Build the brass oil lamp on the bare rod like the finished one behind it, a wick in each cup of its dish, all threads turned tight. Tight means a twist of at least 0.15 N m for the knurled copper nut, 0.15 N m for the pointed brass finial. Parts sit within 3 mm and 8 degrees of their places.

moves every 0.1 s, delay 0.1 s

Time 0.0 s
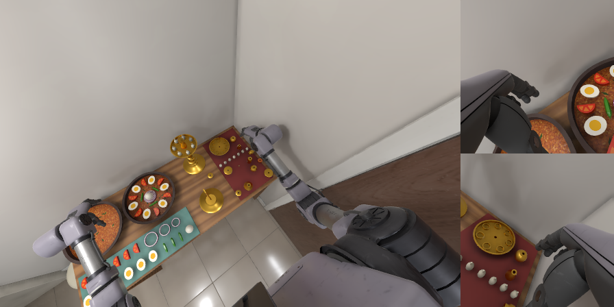C565 R523687359500600500443500582096t515488623i526605624m505606625r484606622l460602603e573648267 L348686266500600500557500417096t515512623i526395624m505394625r484394622l460398603e423639194

hold
Rm500498500
Rm500481499r501490501l500498501
Rm500456485r504458494l505476507
Rm500444462r505436467l511447495
Ri500499500m500457456r504447447l512439467
Rm500481467r501476456l508460453
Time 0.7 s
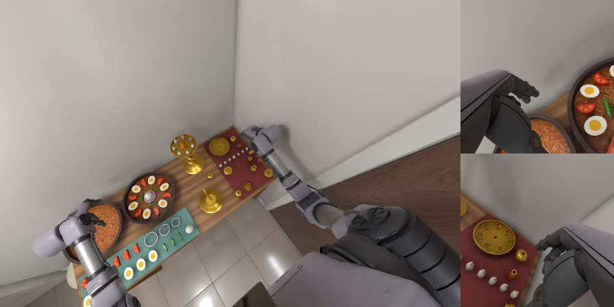C565 R523687359500600500443500582077t515488623i526605624m505554601r489551605l469563607e573648267 L348686266500600500557500418096t515512623i526395624m505394625r484394622l460398603e423639194

Rm500495486r500496477l502488464
Ri500501500m500499493r500499493l499501484
Ri500499500m500500496r500500495l500501494
R501504494t500503501i499492501 L502498501
R502511485t500507501 L505494503500501499500
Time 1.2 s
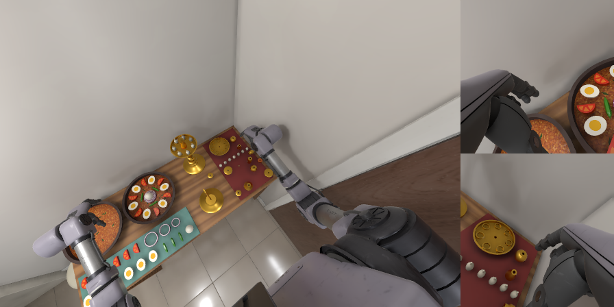C565 R523687359500600500443500582071t515488623i526604625m505544575r489539568l473538561e573648267 L348686266500600500557500418096t515512623i526395624m505394625r484394622l460398603e423639194

R503522471500499501500t500510501i499493500m500500499l500500499 L508491505499502499500
R504530460499499501500t500505501i500496500 L509488507499503499500
R506535453499499501500t500509502i499487501m500500498r500500498l500500499 L512486508499503498500
R506538449499498502500t500501500i500498500m500499500r500500499 L513484508499503498500
R506538448499497502500t500502500i500496500m500499500 L513484507499503498500
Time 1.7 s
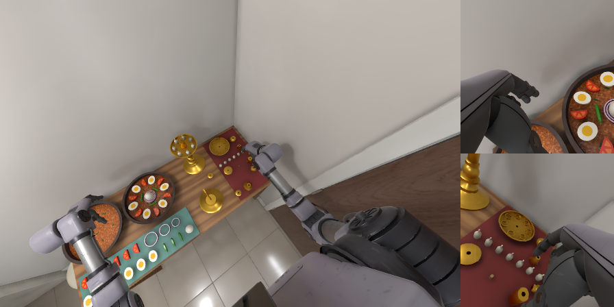C565 R525704336498600499442500581051t515500626i524588626m505544573r489540565l473538559e577651245 L354679270503600498552497415096t515512623i526395624m505394625r484394622l460398603e424639196

R506537450499498502500t500511500i499491500m500500498r500500499l500500498 L514484506499503498500
R505536452499498502500t500501499i500503500m500501500r500500501l500500501 L513484507499503498500
R505531458t500499499l500500501 L512486505499503498500
R504523469m500500502 L510487504500503498500
R502515480 L509489503500502499500
